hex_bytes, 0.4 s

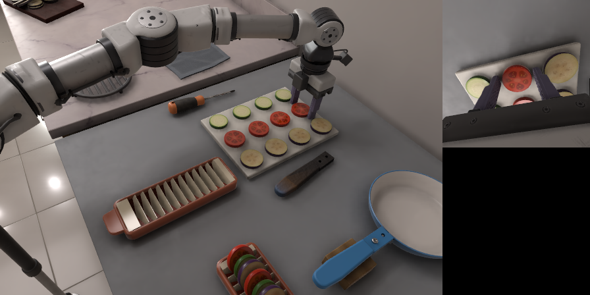R 235 565 669, 1 100 0, 52 0 -85, 59. Base. Camera 593, 2 74 67, 100 -3 0

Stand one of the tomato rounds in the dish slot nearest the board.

80080080080080080099D800800800
